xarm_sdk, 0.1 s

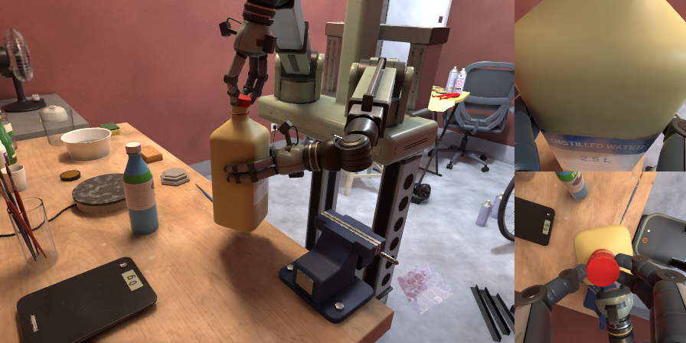R 568 184 362, 13 -18 -97, -94 -35 -6, 30, tips 0 -22 145, 12 25 146, -12 25 146. L 564 189 212, 48 -84 -26, -87 -50 0, 105, tips 0 62 146, 12 -60 147, -12 -60 147. Camera 982 762 529, -56 -71 -43, -79 62 1
right.set_servo_cartesian([568.3, 184.3, 361.5, -176.6, -12.4, -70.3])
right.set_gripper_position(202)
right.move_thumb(0.0, -22.3, 144.5)
right.move_index(11.5, 24.6, 146.0)
right.move_middle(-11.5, 25.0, 146.0)
left.set_servo_cartesian([563.9, 188.9, 211.9, 180.0, -74.9, -60.1])
left.set_gripper_position(708)
left.move_thumb(0.0, 62.0, 146.5)
left.move_index(11.5, -60.1, 147.1)
left.move_middle(-11.5, -60.1, 147.1)

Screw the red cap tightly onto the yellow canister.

right.set_servo_cartesian([571.5, 178.8, 358.7, -176.7, -12.5, -70.3])
right.set_gripper_position(102)
right.move_thumb(0.0, -0.6, 135.6)
right.move_index(11.5, 6.7, 140.1)
right.move_middle(-11.5, 7.2, 140.4)
left.set_servo_cartesian([563.8, 188.8, 212.2, 179.9, -75.0, -59.9])
left.set_gripper_position(607)
left.move_thumb(0.0, 36.9, 148.0)
left.move_index(11.5, -38.2, 148.1)
left.move_middle(-11.5, -37.6, 148.1)
